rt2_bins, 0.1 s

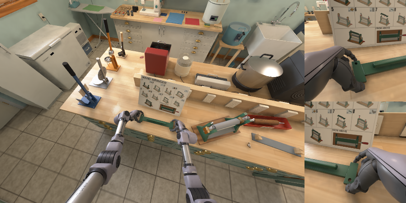R 491 -180 13, 15 54 -83, 94 -33 -5, 47, tips 15 4 124, 24 89 125, 5 43 74, -11 40 66, -27 38 59. L 566 106 12, -15 -54 -83, -98 19 5, 47, tips 15 -4 124, 24 -89 125, 5 -43 74, -11 -40 66, -27 -38 59. Base. Head 0 60. Camera 227 0 902, 50 0 -87, 0 -100 0

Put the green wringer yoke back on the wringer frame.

0 128 128 128 128 128 128 176 129 135 128 128 122 128 128 128 126 128 128 126 128 128 126 128 128 128 128 128 128 177 128 121 128 127 135 128 128 128 127 128 128 126 128 128 126 128 128 128 128 128
